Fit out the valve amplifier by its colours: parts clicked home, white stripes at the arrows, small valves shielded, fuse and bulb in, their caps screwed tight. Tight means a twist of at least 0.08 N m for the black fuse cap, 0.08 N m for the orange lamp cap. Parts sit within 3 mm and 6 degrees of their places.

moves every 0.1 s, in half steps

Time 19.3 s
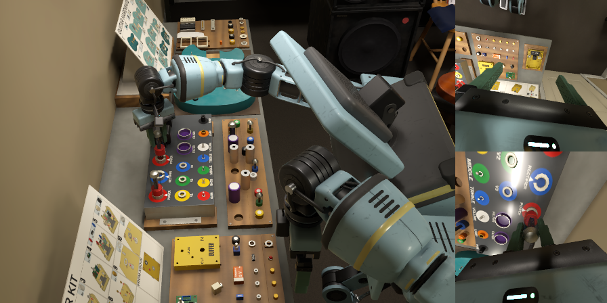C543 R439745520501600499416500446028e513698541 L526690375500600500496500400110e580652323

R499508502
R497516501
R498520499
R498520499
R500522500
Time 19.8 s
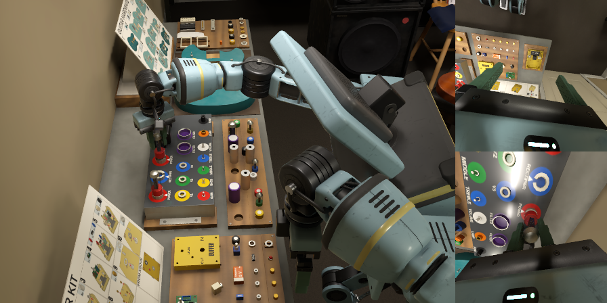C543 R439748520500600499416500446028e513700540 L526690375500600500496500400110e580652323

R500526500
R500530500
R499536502
hold
R500530500
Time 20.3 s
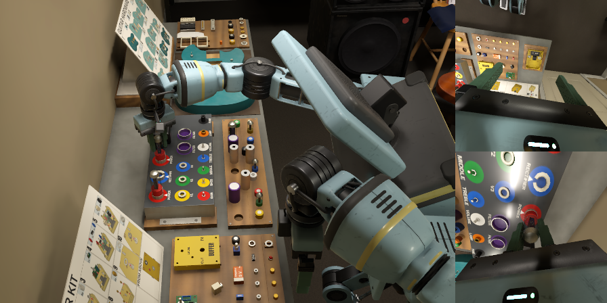C543 R439750520500600499416499446028e513701541 L527690375500600500496500400110e580652323

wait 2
R500516500
R500506500501500498510
R500504500
hold
R500498500
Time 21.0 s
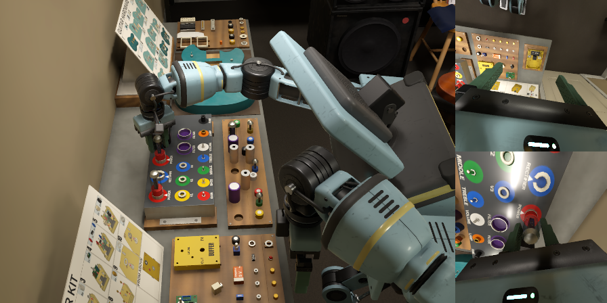C543 R439751520501600499416500446038e513701541 L526690375500600500496500400110e580652323

R500494500
R500476500
R500454500
R500438500
R503436502500500500504
